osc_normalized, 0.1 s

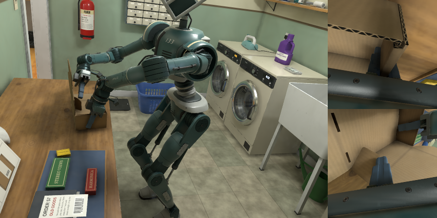R 508 -59 885, 23 75 -62, -19 66 73, 0. L 504 125 828, 35 -2 -94, 6 100 0, 9. Base. Camera 704 1148 1463, -43 -78 -45, -90 42 14

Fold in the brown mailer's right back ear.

[-0.128, -0.053, 0.039, 0.005, 0.100, -0.002, 1.00, 0.000, 0.000, 0.000, 0.000, 0.000, 0.000, 0.91, 0.000, 0.000, 0.000]
